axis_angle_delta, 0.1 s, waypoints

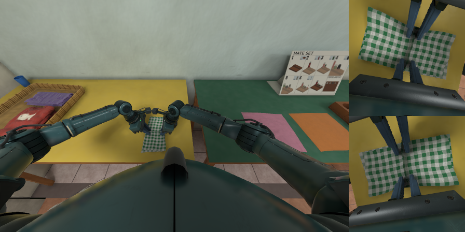R 471 68 16, 1 38 -93, 100 -1 0, 16. L 474 149 17, 0 -39 -92, -100 1 0, 16. Base. Head 0 50. Camera 105 0 588, 65 0 -76, 0 -100 0

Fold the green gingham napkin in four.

right position: 0.0 -0.2 -0.6; rotation: -0.07 0.58 -0.81 0.9; gripper: 1.5
left position: 0.0 0.1 -0.4; rotation: 0.78 -0.42 0.46 0.9; gripper: 1.5
base: -0.1 0.1 0.0
head: 0.0 -0.1
